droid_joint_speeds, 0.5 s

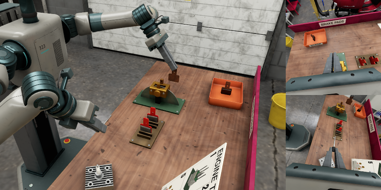R joints 62 66 -30 105 -73 96 -50, 560 -375 183, 22 53 -82, 97 -8 21, 11. L joints 95 27 -74 107 65 -95 70, 695 80 194, 58 -5 -81, -8 -100 0, 3. Torso joints 627. Base. Camera 862 -876 695, -25 79 -56, 95 31 0

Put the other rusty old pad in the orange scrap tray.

[0.00, 0.00, 0.00, 0.00, 0.00, 0.00, 0.00, 1.00, -0.06, -0.05, -0.04, -0.74, -0.05, 0.37, -0.57, 1.00, 0.000, 0.000, 0.000, 0.000]
